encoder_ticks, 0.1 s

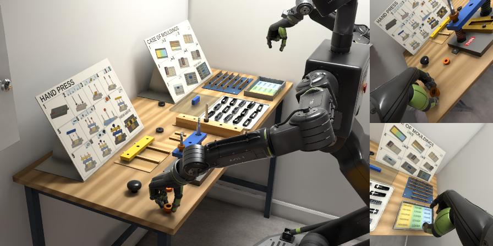R joints 117 98 -84 129 79 -93 48, 342 -419 232, 0 1 -100, 94 -34 0, 27, tips 15 18 125, 15 75 126, 7 44 74, -10 40 66, -21 39 60. L joints 61 105 -85 91 126 -37 -48, 341 578 26, 1 0 -100, -97 25 -1, 22, tips 15 -26 125, 24 -63 126, 7 -64 126, -10 -40 66, -21 -40 59. Torso joints 340. Base. Camera -184 1580 828, 39 -81 -43, -90 -44 2
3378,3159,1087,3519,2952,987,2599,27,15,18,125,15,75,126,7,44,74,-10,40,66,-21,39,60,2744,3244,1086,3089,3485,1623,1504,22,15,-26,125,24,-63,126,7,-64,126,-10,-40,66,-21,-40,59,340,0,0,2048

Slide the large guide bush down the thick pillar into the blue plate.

3378,3159,1087,3519,2952,987,2599,27,16,18,125,15,76,126,6,44,74,-10,40,65,-21,39,59,2744,3244,1085,3089,3485,1623,1503,6,16,-37,122,23,-60,124,6,-60,124,-10,-40,63,-21,-40,56,340,0,0,2048
